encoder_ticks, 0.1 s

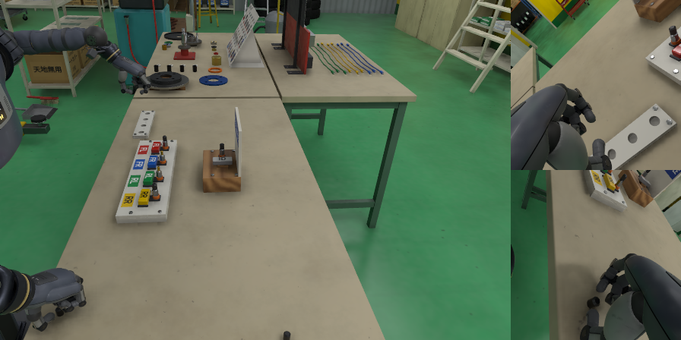R joints 76 117 -113 127 116 -32 -68, 260 -386 1, 3 4 -100, 65 76 5, 14, tips 17 27 107, 17 68 108, 7 43 75, -10 40 66, -22 39 59. L joints 121 110 -119 126 80 -57 4, 401 419 123, 6 -1 -100, -96 26 -6, 14, tips 17 -27 106, 18 -67 108, 7 -44 74, -10 -40 66, -21 -39 60. Torso joints 655. Base. Camera 478 -925 621, 22 82 -52, 97 -24 3
2914,3376,762,3495,3368,1685,1279,14,17,27,107,17,68,108,7,43,75,-10,40,66,-22,39,59,3430,3294,697,3481,2954,1402,2093,14,17,-27,106,18,-67,108,7,-44,74,-10,-40,66,-21,-39,60,655,0,0,2048

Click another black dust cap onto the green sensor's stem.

2914,3377,763,3496,3368,1685,1278,12,17,29,107,17,65,108,7,43,75,-10,40,66,-21,39,59,3430,3295,697,3482,2955,1401,2093,13,17,-27,106,17,-67,108,7,-44,73,-10,-40,66,-21,-39,60,655,0,0,2048
